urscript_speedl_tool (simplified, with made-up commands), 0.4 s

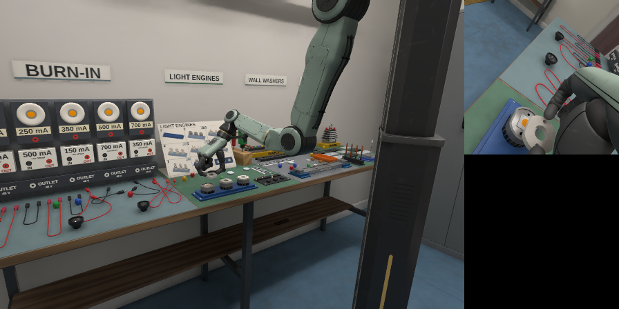R -83 354 1047, -1 100 -1, -84 -1 -54, 26, tips 22 25 129, 22 87 131, 8 53 76, -13 51 68. Base. Camera 1233, 0 24 97, 100 -2 0

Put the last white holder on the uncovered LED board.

speedl(in_tool([0.026, 0.058, 0.034, 0.00, 0.01, -0.05]), a=5)
rq_move(231)
set_thumb([0.000, 0.000, 0.000])
set_index([0.000, 0.000, 0.000])
set_middle([0.000, 0.000, 0.000])
set_ring([0.000, 0.000, 0.000])
set_base([0.000, 0.000, 0.000])
